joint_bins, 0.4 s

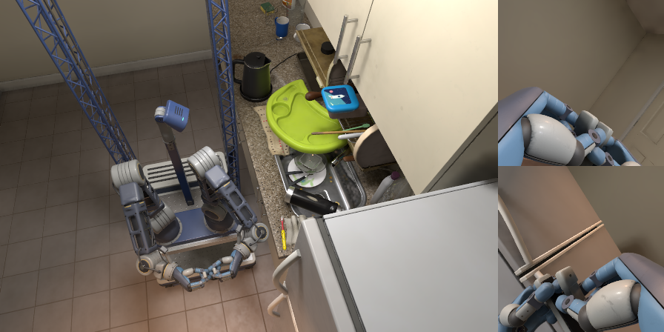R joints -34 -8 -31 127 -68 -59 133, 587 59 1067, -4 100 -2, 99 4 15, 0, tips 22 33 103, 14 48 105, 8 28 79, -8 26 84. L joints 53 -7 27 125 -75 -83 145, 586 74 1085, 5 -100 4, -99 -6 -14, 0, tips 22 -34 101, 15 -44 101, 6 -28 71, -9 -28 77. Torso joints 271. Camera 938 139 2238, -53 11 -84, 22 98 -1

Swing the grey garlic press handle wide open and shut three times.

130 127 127 127 122 128 131 0 128 128 128 128 128 128 128 128 128 128 128 128 129 128 125 126 123 127 129 0 128 128 128 128 128 128 127 128 128 128 130 126 128
